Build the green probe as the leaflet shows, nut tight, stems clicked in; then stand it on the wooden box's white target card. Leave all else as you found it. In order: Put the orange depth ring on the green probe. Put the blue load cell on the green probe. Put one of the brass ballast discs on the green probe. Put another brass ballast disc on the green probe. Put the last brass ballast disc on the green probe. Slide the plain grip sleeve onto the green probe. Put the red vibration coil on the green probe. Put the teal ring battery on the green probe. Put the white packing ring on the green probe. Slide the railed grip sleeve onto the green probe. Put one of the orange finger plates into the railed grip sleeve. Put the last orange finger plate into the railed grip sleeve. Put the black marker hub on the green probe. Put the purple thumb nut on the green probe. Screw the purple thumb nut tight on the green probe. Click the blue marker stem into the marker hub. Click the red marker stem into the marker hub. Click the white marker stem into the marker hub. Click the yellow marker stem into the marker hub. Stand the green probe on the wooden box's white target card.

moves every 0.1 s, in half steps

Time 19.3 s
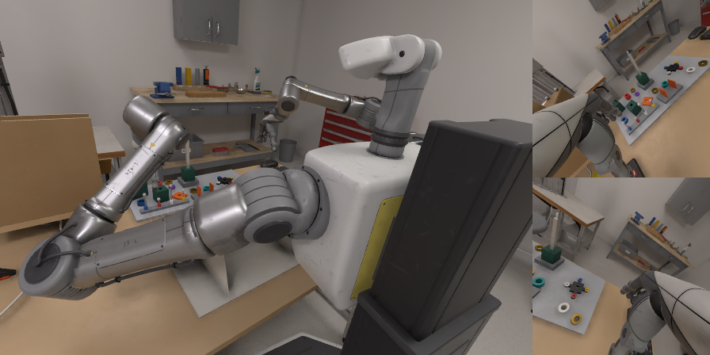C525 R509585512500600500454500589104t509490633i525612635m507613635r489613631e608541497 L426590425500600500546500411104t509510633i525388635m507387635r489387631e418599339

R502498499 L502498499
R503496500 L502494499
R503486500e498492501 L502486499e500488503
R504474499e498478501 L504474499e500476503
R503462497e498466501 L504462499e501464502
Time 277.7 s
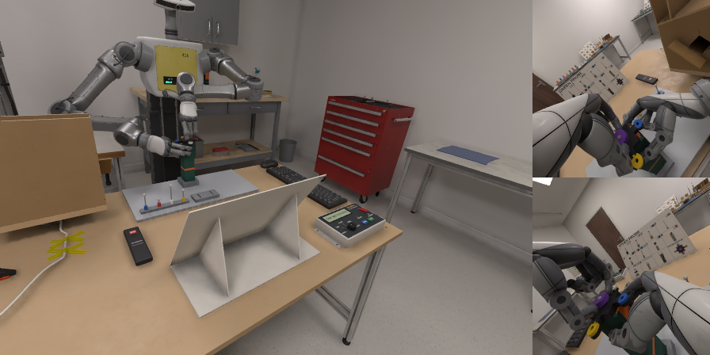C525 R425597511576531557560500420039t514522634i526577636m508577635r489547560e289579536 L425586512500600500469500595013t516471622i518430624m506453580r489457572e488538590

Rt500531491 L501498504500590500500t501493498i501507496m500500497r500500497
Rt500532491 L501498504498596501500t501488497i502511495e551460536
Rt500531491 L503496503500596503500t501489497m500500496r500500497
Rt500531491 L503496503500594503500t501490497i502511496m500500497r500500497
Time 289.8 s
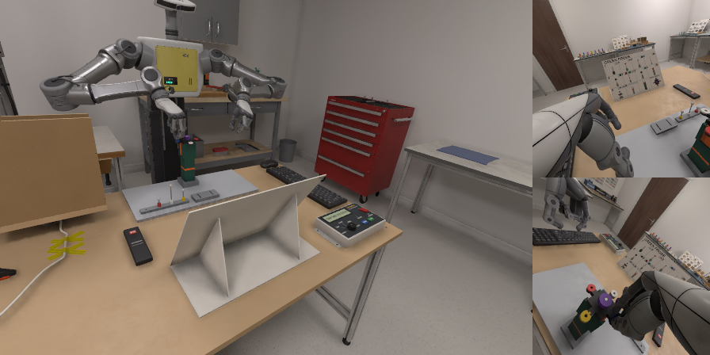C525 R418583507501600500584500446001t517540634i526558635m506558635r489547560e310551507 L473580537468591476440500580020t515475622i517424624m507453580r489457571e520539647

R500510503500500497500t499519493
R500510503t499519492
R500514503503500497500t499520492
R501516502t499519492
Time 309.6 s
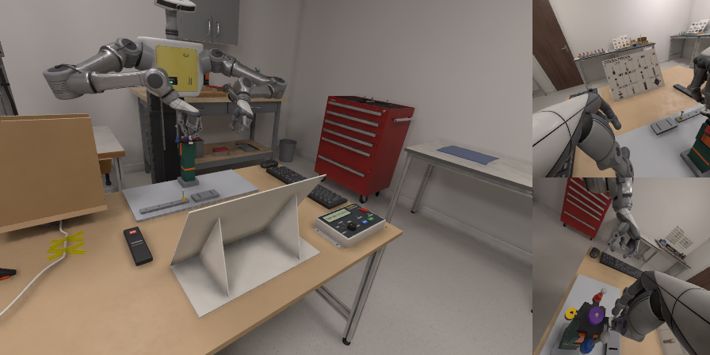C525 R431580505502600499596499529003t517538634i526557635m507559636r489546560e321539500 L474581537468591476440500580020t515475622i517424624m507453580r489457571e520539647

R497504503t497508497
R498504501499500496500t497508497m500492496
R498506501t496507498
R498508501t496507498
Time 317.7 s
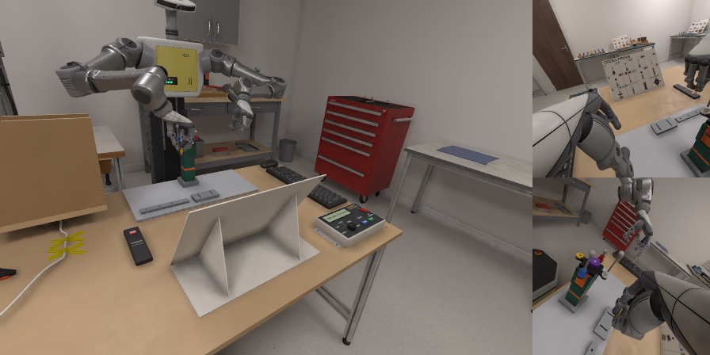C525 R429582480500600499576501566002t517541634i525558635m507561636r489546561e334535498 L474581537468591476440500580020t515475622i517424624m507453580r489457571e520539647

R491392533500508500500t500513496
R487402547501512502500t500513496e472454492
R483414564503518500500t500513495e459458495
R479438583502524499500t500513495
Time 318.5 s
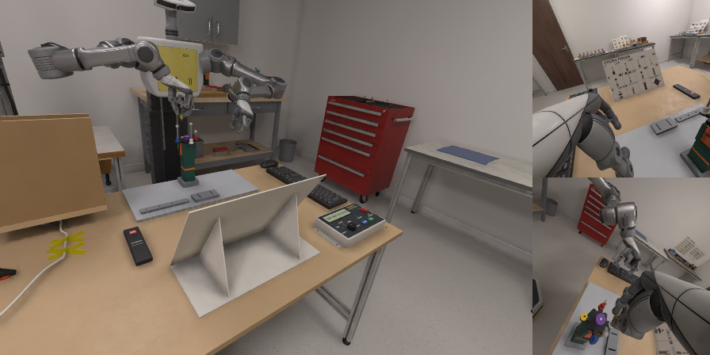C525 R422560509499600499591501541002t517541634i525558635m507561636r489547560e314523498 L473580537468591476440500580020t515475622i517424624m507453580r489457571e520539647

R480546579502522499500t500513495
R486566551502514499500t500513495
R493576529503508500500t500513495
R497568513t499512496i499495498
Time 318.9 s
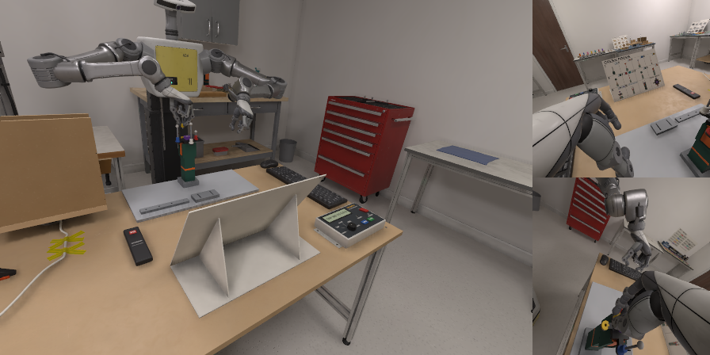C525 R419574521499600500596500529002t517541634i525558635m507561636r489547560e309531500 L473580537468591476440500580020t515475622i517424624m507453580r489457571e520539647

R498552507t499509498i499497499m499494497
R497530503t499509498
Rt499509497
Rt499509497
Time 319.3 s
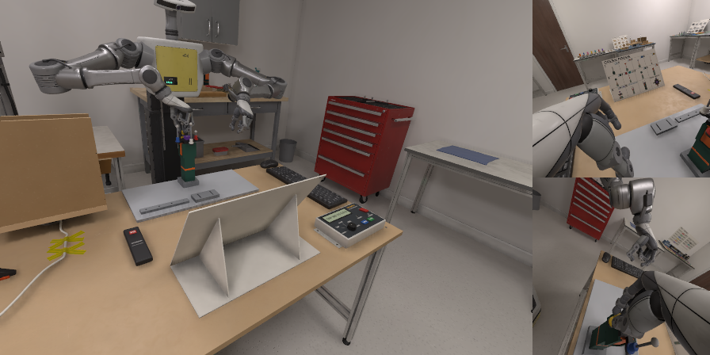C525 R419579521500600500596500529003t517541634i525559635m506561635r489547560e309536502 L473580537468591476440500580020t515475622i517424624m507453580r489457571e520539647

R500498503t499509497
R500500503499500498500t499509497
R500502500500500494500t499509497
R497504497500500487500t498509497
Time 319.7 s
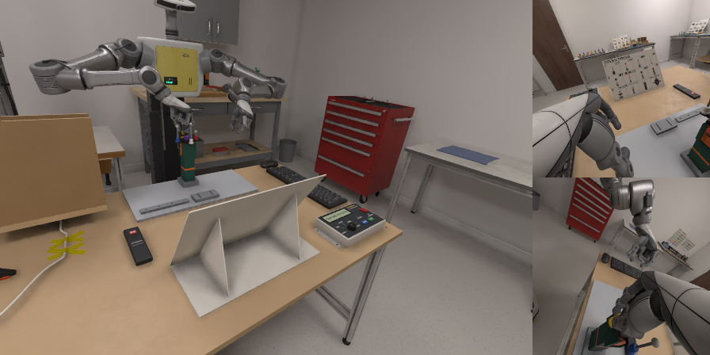C525 R419580520502600500596498529003t517541634i525559635m506561635r489547560e308536502 L474581537468591476440500580020t515475622i517424624m507453580r489457571e520539647

R496506498500500487500t498509497
R496506501t498509497
R498506501t498509497
R500508500t498509497
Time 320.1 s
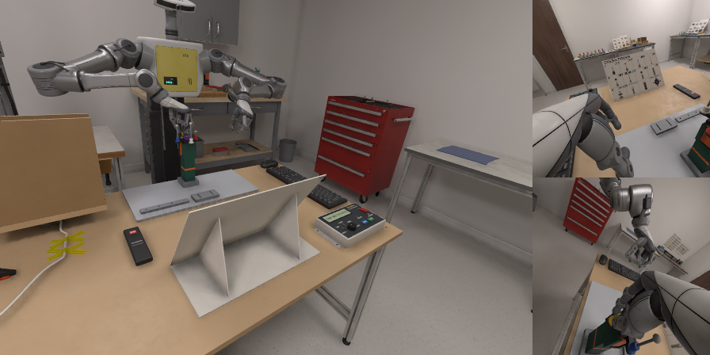C525 R419581520507600500595493530002t517541634i525559635m506561635r489547560e305538503 L473580537468591476440500580020t515475622i517424624m507453580r489457571e520539647

Rt498509497
Rt498511496i499495498m500493497
Rt498512496
Rt498513495i499494498m500492496
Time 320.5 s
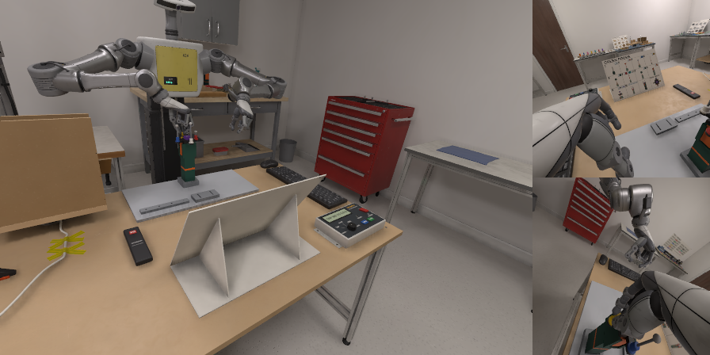C525 R419581520507600500595493530002t517541634i525559635m507561635r489547560e305538504 L473580537468591476440500580020t515475622i517424624m507453580r489457571e520539647

Rt498513495
R500498503t498513495
R500490503t498513496
R498488501t497512496i499495498m500492497
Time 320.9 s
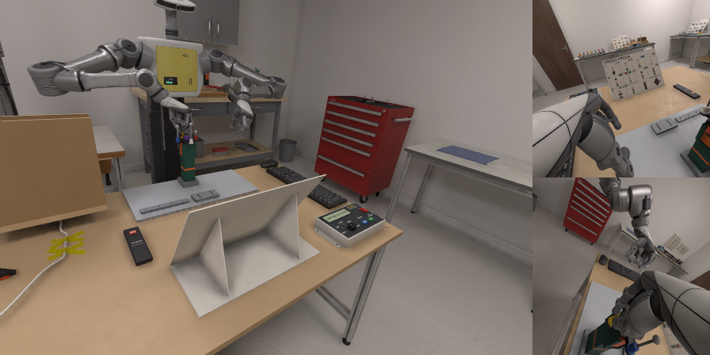C525 R419580520507600500595494529002t517541634i526558635m507561635r489547560e305538503 L474581537468591476440500580020t515475622i517424624m507453580r489457571e520539647

Rt497508498i499497499m500494498
Rt497509497
Rt497509497
Rt497509497
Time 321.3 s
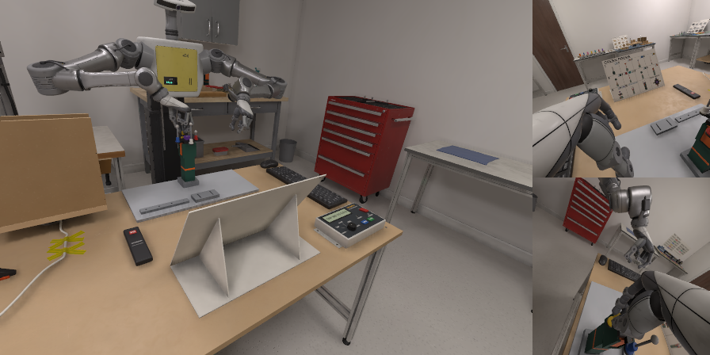C525 R419580520507600500595494530003t517541634i526559635m507561636r489547560e305537503 L473580537468591476440500580020t515475622i517424624m507453580r489457571e520539647

R500498503497502500500t497509497
R498498504494502500500t497509497
R497502505493500501500t497509497
R498504504t497509497
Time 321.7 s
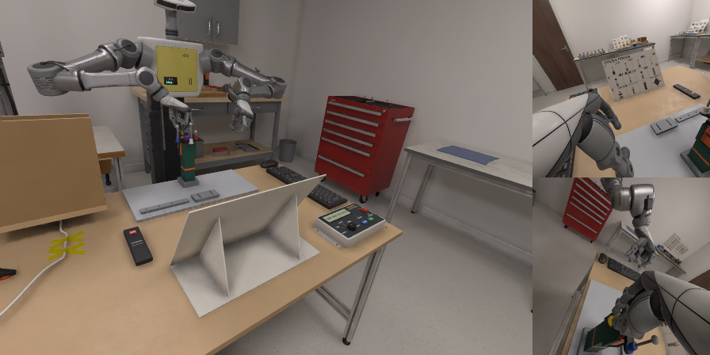C525 R419580520507600497596495529003t517541634i526559635m507561636r489547560e305538503 L474580537468591476440500580020t515475622i517424624m507453580r489457571e520539647

R500506503t497509497m499493497
R500508503t497509497
R498506501t497509497
Rt497509497
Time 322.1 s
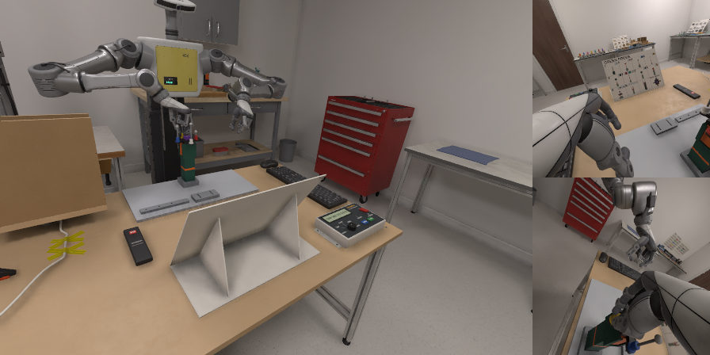C525 R419581520506600496596495529003t517541634i526559635m506561636r489547560e305539504 L474581537468591476440500580020t515475622i517424624m507453580r489457571e520539647

Rt496509497
R500498503t496509497
Rt496509497
Rt496509497
Rt497512496i499495498m500492496
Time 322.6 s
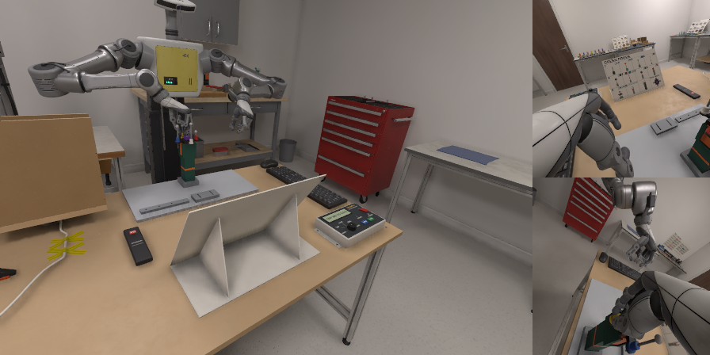C525 R419581520506600496596495529003t517541634i526559635m506561636r489547560e305539504 L474581537468591476440500580020t515475622i517424624m507453580r489457571e520539647

R500504503t497515495i499494498m500491496
R500508503t497515495
R498510501499500498500t497515494m499491495
R500508500497500497500t497514495
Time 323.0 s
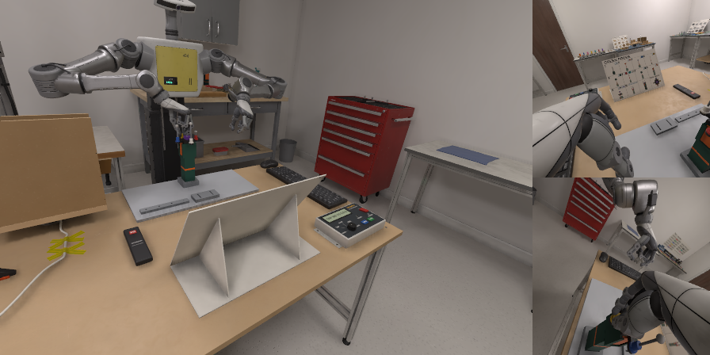C525 R419583520507600496595495529002t517542634i526558635m507561636r489547560e305540504 L474580537468591476440500580020t515475622i517424624m507453580r489457571e520539647

R500512500t497516494i498494498m499490495
R500514500499500498500t497518493i498493497m500489495
R499516498t497520492i498492497m500488495
R499518498t497520492
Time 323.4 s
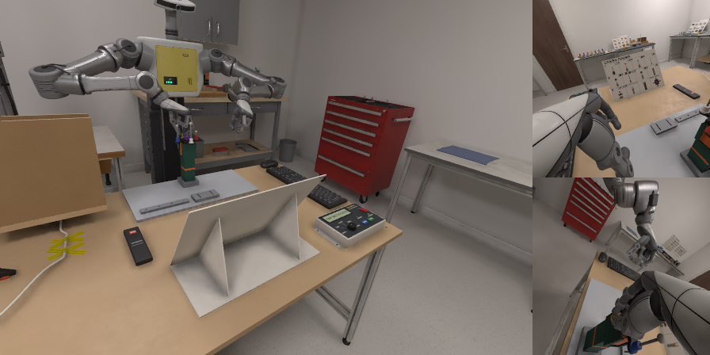C525 R419583520509599495595493529001t517542634i526558635m507560635r489547560e304541504 L473580537468591476440500580020t515475622i517424624m507453580r489457571e520539647

Rt497520492m499488494
Rt502521492i497491496m499489495
Rt502521492
Rt502521491
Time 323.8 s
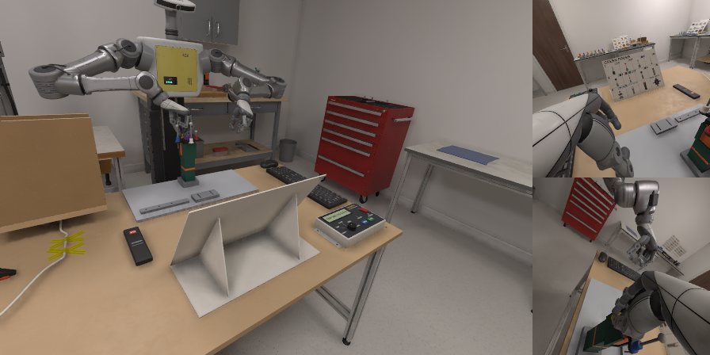C525 R419583520509599495595493529000t517542634i525558635m506560635r489547560e304541505 L473580537468591476440500580020t515475622i517424624m507453580r489457571e520539647

R500512500t501514495i499494498m500493497
R500504500t500503499i500498499m500498499
R500498500t500499500i500501500m500501500
R500498500
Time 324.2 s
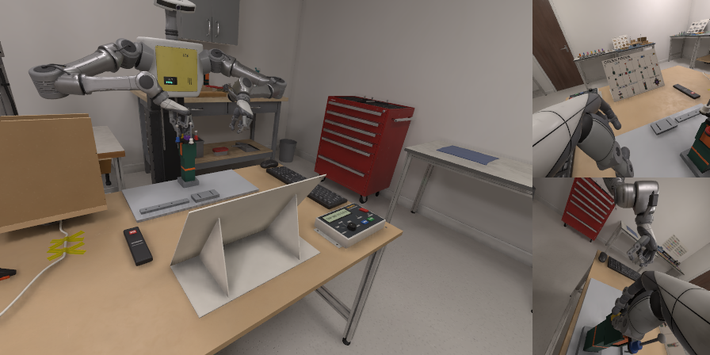C525 R419583520508600495595493529003t517541634i526558635m506561635r489547560e304541504 L474581537468591476440500580020t515475622i517424624m507453580r489457571e520539647

R498498501t500499500m500501500
R497496503i500501500m500501500
R498492501t500497500i500504500m500504500
R500484500t499493500i500509500m500507500r500498504
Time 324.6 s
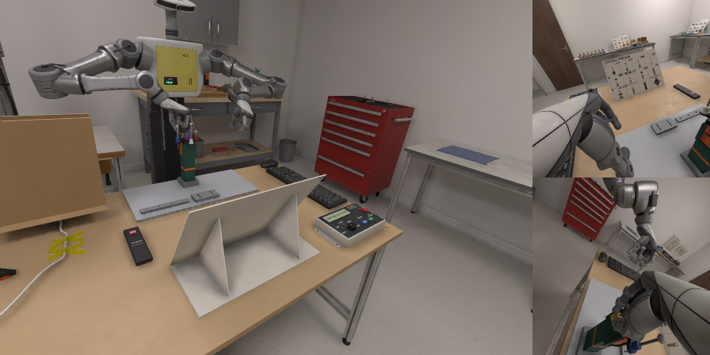C525 R419583520508600495595494529006t517540634i526560635m506563635r489547560e304540504 L474580537468591476440500580020t515475622i517424624m507453580r489457571e520539647

R502476493i500509500r500499506
R506474476t499496500i500505500m500502500r500499506
R512474461r500499506
R512476456i500499500r500498505
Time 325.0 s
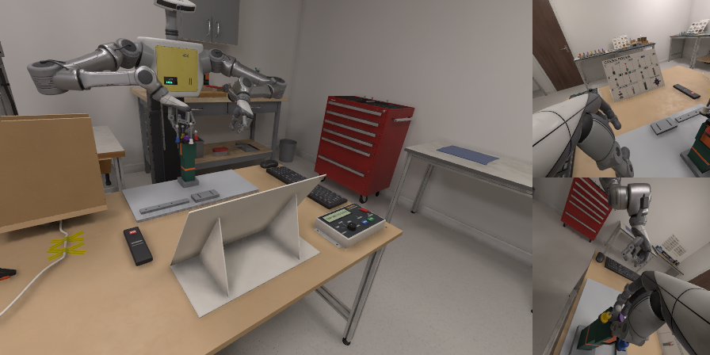C525 R420579517508600495595494529019t516533634i526569635m506569635r489545567e306536503 L474580537468591476440500580020t515475622i517424624m507453580r489457571e520539647

R512478461
R505486478
Rr500500501
hold
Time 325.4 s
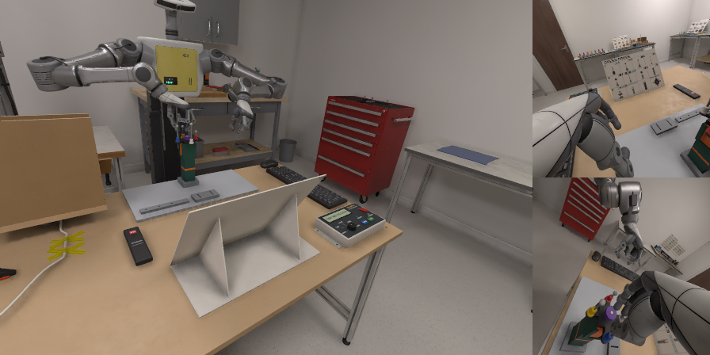C525 R422575510508600495595494529019t516533634i526568635m506568635r489543571e307534502 L474581537468591476440500580020t515475622i517424624m507453580r489457571e520539647

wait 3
R500500503
R500500503
R500500503
hold
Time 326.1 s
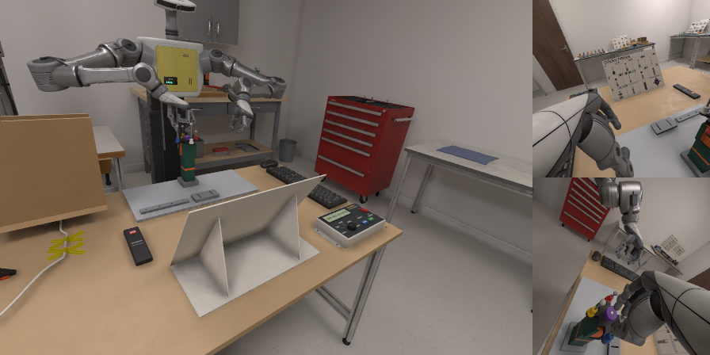C525 R422575510508600495595494529019t516533634i526568635m506568635r489543571e307534502 L474580537468591476440500580020t515475622i517424624m507453580r489457571e520539647

hold
R498470501501502502500t500498500i500502500m501502500
R498438501504506502500t499495500i500506500m501506500
R499412498510512502500t499492500i500509500m500509500
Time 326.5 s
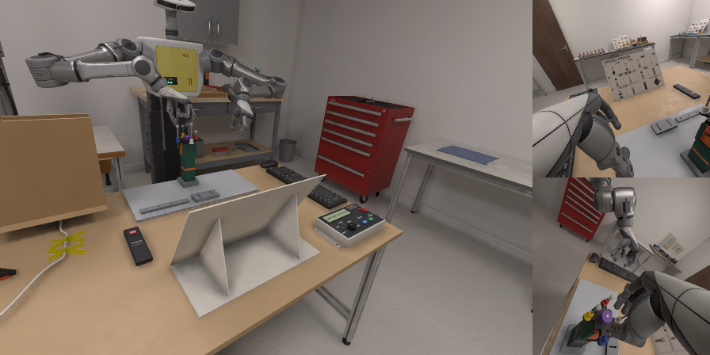C525 R422568510507600497596494527026t515530634i526572635m507572635r489543571e307531501 L474580537468591476440500580020t515475622i517424624m507453580r489457571e520539647

R497406497517516504500t498489500i500510500m500510500
R496420493524522506500t498489500i500511500m500510500
R494444492526526507500t498489500i500511500m500511500
R494464492528526505500t499492500
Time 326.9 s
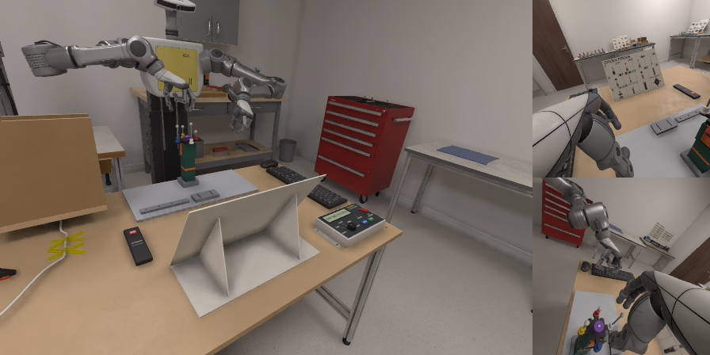C525 R421554509504599512599495510053t513517634i526585635m507585635r489543571e308522499 L474581537468591476440500580020t515475622i517424624m507453580r489457571e520539647

R492476491529526504500
R492484491530528501500
R491492492528528500500
R492496494528528500500
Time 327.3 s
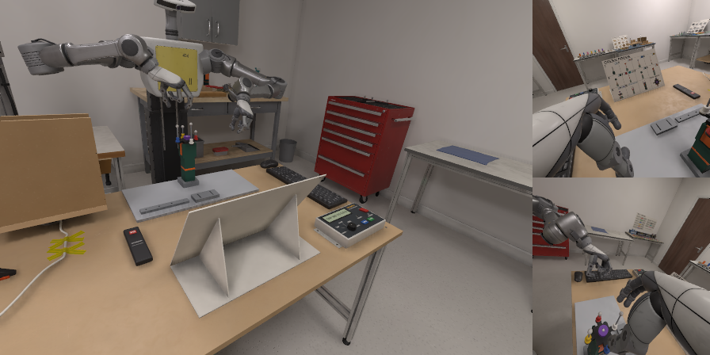C525 R419551508507595532599496489058t513514634i526587635m507588635r489543571e304521500 L473580537468591476440500580020t515475622i517424624m507453580r489457571e520539647

R492498494527526498500
R491502492527526495500e476502509
R489506493529528494500e469508513
R489510493528528492500e468512514
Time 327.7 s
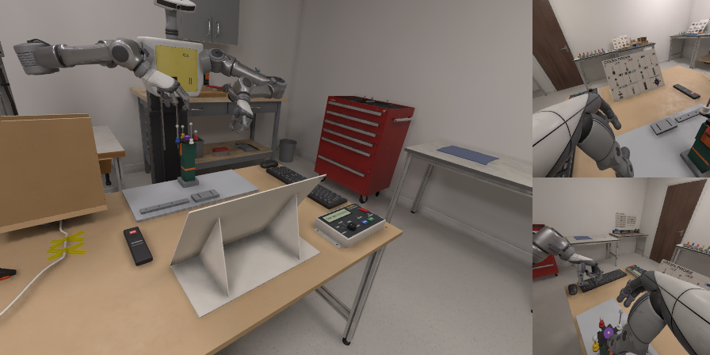C525 R418551507518586548595497470058t513514634i526587635m507588635r489543571e299522503 L474580537468591476440500580020t515475622i517424624m507453580r489457571e520539647

R491512495526528491500
R491516495528526490500
R488522495527526488500
R488534495525526487500
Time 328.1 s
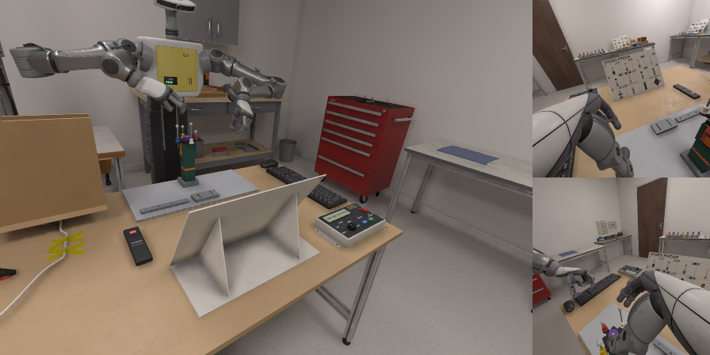C525 R417555505534574558588498452058t513514634i526587635m507588635r489543571e291525506 L473580537468591476440500580020t515475622i517424624m507453580r489457571e520539647

R489542496525528487500
R489556496524528485500
R487572497523528484500
R489592499521526482500
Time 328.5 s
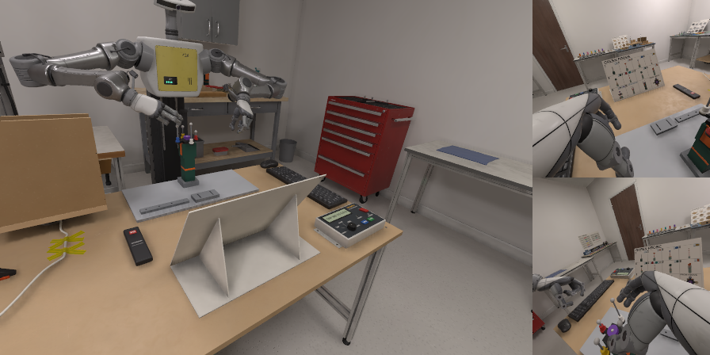C525 R415567504553559561576499435058t513514634i526587635m507588635r489543571e284533512 L473580537468591476440500580020t515475622i517424624m507453580r489457571e520539647

R492604499521526482500
R492608499520524483500
R490606501517524483500
R492590499513522484500
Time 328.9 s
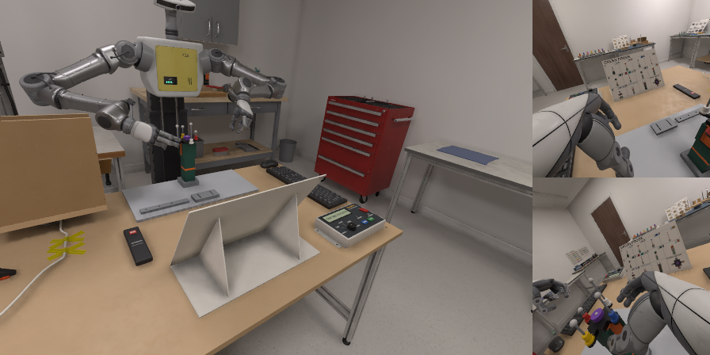C525 R414588503569543558564500424058t513514634i526587635m507588635r489543571e280551521 L473581537468591476440500580020t515475622i517424624m507453580r489457571e520539647

R494570502510516487500
R497540503506510492500
hold
hold
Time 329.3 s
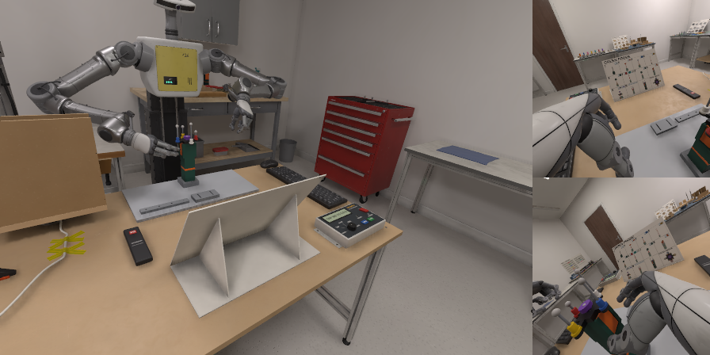C525 R414595503575537555560500420058t513514634i526587635m507588635r489543571e280561527 L473580537468591476440500580020t515475622i517424624m507453580r489457571e520539647

hold
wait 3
R501496502
hold
hold
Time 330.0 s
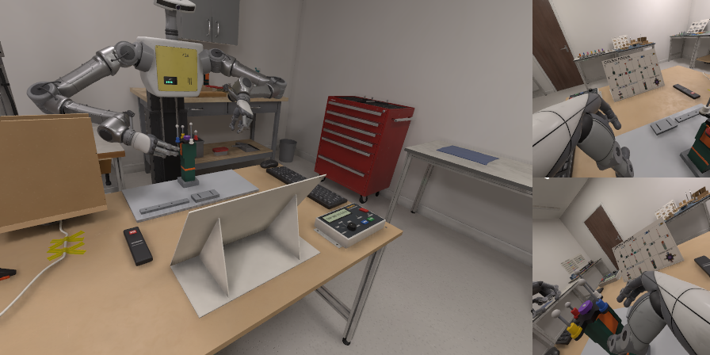C525 R414595503574538555560500420058t513514634i526587635m507588635r489543571e280561527 L473580537468591476440500580020t515475622i517424624m507453580r489457571e520539647

hold
R510504512
R521510519
R528512524
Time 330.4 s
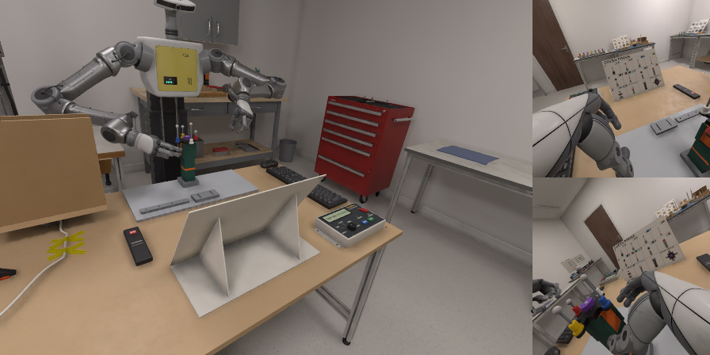C525 R417596505574538555560500420058t513514634i526587635m507588635r489543571e282565529 L473580537468592476440500580020t515475622i517424624m507453580r489457571e520539647

R529510522
R529512522
R528514524
R526512522
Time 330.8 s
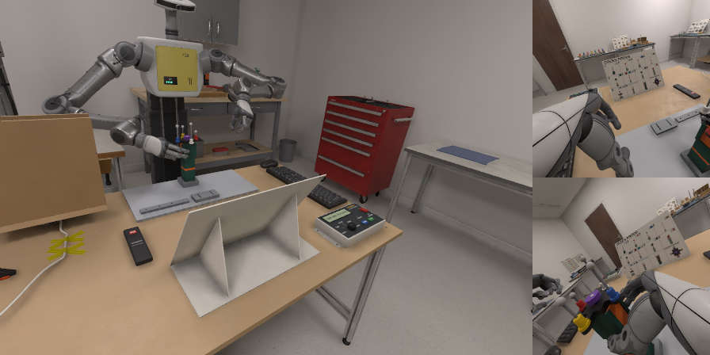C525 R422599509574538555560500420058t513514634i526587635m507588635r489543571e287574533 L473580537468591476440500580020t515475622i517424624m507453580r489457571e520539647

R524510522
R514506514
hold
hold
hold
